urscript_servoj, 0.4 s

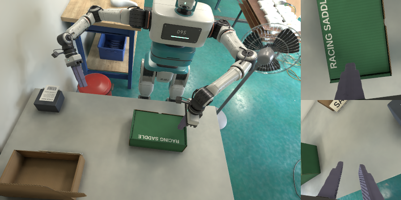R joints 120 125 -118 104 -71 65 15, 342 -514 936, 58 38 -72, -43 -61 -66, 37. L joints 100 11 -107 63 -72 75 -44, 571 39 962, 4 -11 -99, -100 5 -4, 0. Torso joints 388. Base. Camera 1002 -205 1781, -58 8 -81, -3 99 12
servoj([2.1020, 2.1832, -2.0647, 1.8091, -1.2378, 1.1421, 0.2696]) # right
rq_move(182) # right
servoj([1.7394, 0.1921, -1.8601, 1.1028, -1.2586, 1.3136, -0.7641]) # left
rq_move(255) # left
set_torso([0.388])
set_base([0.000, 0.000, 0.0000])

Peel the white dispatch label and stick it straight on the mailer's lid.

servoj([2.1997, 2.3678, -2.0143, 1.5375, -1.0863, 1.0763, 0.2932]) # right
servoj([1.7400, 0.1917, -1.8599, 1.1023, -1.2580, 1.3148, -0.7625]) # left
